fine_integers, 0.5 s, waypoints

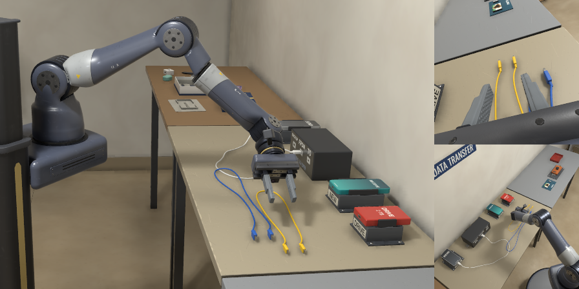R 130 -673 85, -65 -58 -50, -67 74 1, 44. Base. Camera -1223 -1277 696, 82 48 -31, 52 -85 5
12998,-67279,8532,7627,-19826,4322,4445,0,0,0

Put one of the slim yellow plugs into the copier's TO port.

13094,-67089,8614,7612,-19855,4316,4445,-1630,-2313,-3
